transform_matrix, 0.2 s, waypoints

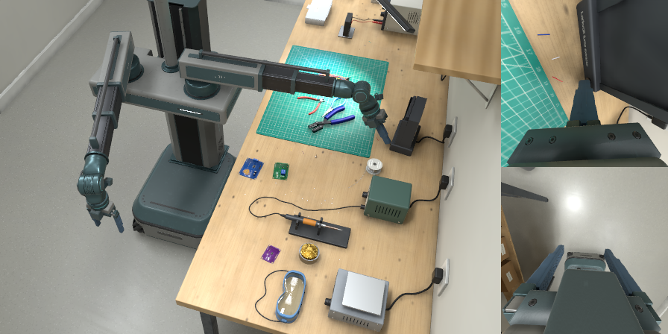R 689 59 -15, 0 0 -100, 0 -100 0, 80. L 45 928 28, 9 57 -82, 13 81 57, 0. Camera 1407 816 1399, -61 -20 -77, -30 95 -1
right matrix: 1.000 0.000 -0.002 0.689 0.000 -1.000 -0.002 0.059 -0.002 0.002 -1.000 -0.015; gripper: 0.080
left matrix: -0.987 0.129 0.092 0.045 0.159 0.808 0.567 0.928 -0.001 0.575 -0.818 0.028; gripper: 0.000

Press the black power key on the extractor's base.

right matrix: 1.000 0.000 -0.001 0.689 0.000 -1.000 0.000 0.059 -0.001 0.000 -1.000 -0.015
left matrix: -0.987 0.130 0.092 0.044 0.159 0.781 0.604 0.926 0.007 0.611 -0.792 0.033
